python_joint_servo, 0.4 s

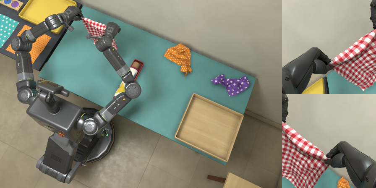R joints 115 27 -70 86 59 -78 51, 639 -73 350, 37 11 -92, 92 13 38, 0, tips 15 38 126, 22 50 126, 4 48 126, -13 47 122, -28 49 109. L joints 113 37 -66 89 62 -77 43, 640 150 349, 36 -10 -93, -92 13 -37, 0, tips 15 -41 125, 22 -51 126, 4 -47 125, -12 -47 121, -28 -49 109. Torso joints 186. Base. Camera -3 -558 1626, 26 11 -96, 42 -91 1
right.servo_j([2.013, 0.476, -1.229, 1.506, 1.024, -1.353, 0.887])
right.gripper.move(0.000)
right.move_thumb(0.015, 0.038, 0.126)
right.move_index(0.022, 0.050, 0.126)
right.move_middle(0.004, 0.048, 0.126)
right.move_ring(-0.013, 0.047, 0.122)
right.move_little(-0.028, 0.049, 0.109)
left.servo_j([1.968, 0.639, -1.159, 1.546, 1.082, -1.338, 0.751])
left.gripper.move(0.000)
left.move_thumb(0.015, -0.041, 0.125)
left.move_index(0.022, -0.051, 0.126)
left.move_middle(0.004, -0.047, 0.125)
left.move_ring(-0.012, -0.047, 0.121)
left.move_little(-0.028, -0.049, 0.109)
torso.move(0.186)
base.move(0.000, 0.000, 0.000)

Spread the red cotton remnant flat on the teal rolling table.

right.servo_j([1.993, 0.499, -1.230, 1.532, 1.015, -1.343, 0.891])
right.move_thumb(0.016, 0.056, 0.120)
right.move_index(0.020, 0.040, 0.122)
right.move_middle(0.004, 0.044, 0.124)
left.servo_j([1.949, 0.663, -1.157, 1.567, 1.078, -1.326, 0.748])
left.move_thumb(0.016, -0.053, 0.121)
left.move_index(0.021, -0.043, 0.123)
left.move_middle(0.005, -0.044, 0.124)
left.move_ring(-0.012, -0.046, 0.121)
